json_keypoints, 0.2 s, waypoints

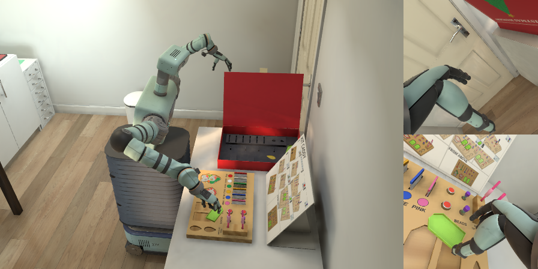R 405 -529 79, 4 9 -99, 92 -40 0, 38, tips 13 4 105, 12 74 106, 5 37 62. L 361 433 247, 0 0 -100, -100 0 0, 81, tips 13 11 103, 18 -89 104, 4 -89 105. Base. Camera 558 -1606 1266, -13 80 -59, 99 13 -4
{"right": {"points": [400.1, -540.1, 198.5, 378.3, -517.3, 79.1, 431.9, -540.7, 79.1], "thumb": [13.1, 4.3, 104.9], "index": [12.5, 74.1, 105.5], "middle": [5.4, 36.6, 61.9]}, "left": {"points": [360.9, 432.4, 366.6, 310.2, 432.6, 246.7, 410.8, 432.4, 246.4], "thumb": [13.3, 10.9, 102.8], "index": [18.0, -89.1, 103.9], "middle": [3.9, -89.2, 105.2]}, "base": [0.0, 0.0, 0.000]}

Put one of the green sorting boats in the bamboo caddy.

{"right": {"points": [404.8, -530.3, 206.2, 378.4, -517.7, 86.2, 432.3, -541.6, 86.2], "thumb": [13.2, 4.2, 104.9], "index": [12.4, 74.2, 105.4], "middle": [5.4, 36.7, 61.7]}, "left": {"points": [360.8, 432.2, 366.7, 310.1, 432.3, 246.8, 410.7, 432.2, 246.5], "thumb": [13.2, 10.9, 102.7], "index": [17.2, -89.8, 104.0], "middle": [3.9, -88.8, 105.2]}, "base": [0.0, 0.1, 0.000]}
